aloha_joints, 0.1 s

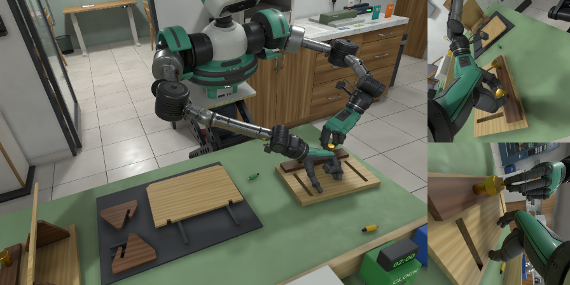R joints 92 24 -103 78 105 -21 -70, 619 57 35, 56 15 -81, -17 98 6, 67, tips 13 7 124, 23 89 125, 7 89 125, -10 41 65, -21 39 59. L joints 74 52 -68 91 106 -71 -60, 515 162 73, 0 0 -100, 2 100 0, 17, tips 20 -32 124, 23 -65 125, 5 -62 125, -10 -43 56, -22 -42 51. Torso joints 193. Base. Camera 1116 -506 665, -77 31 -55, 42 90 -8
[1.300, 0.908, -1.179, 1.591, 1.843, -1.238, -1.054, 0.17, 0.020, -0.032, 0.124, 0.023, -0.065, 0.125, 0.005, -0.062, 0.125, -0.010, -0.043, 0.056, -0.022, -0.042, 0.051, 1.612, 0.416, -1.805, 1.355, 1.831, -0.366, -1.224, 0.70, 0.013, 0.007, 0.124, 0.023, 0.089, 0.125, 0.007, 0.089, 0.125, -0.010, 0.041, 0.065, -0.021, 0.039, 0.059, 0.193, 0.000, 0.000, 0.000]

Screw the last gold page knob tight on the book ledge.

[1.319, 0.837, -1.176, 1.493, 1.883, -1.373, -1.236, 0.01, 0.013, -0.067, 0.106, 0.020, -0.044, 0.118, 0.005, -0.047, 0.117, -0.010, -0.043, 0.056, -0.021, -0.041, 0.052, 1.606, 0.411, -1.809, 1.345, 1.830, -0.370, -1.227, 0.71, 0.015, 0.006, 0.125, 0.024, 0.089, 0.125, 0.007, 0.088, 0.126, -0.010, 0.041, 0.065, -0.021, 0.039, 0.059, 0.193, 0.000, 0.000, 0.000]
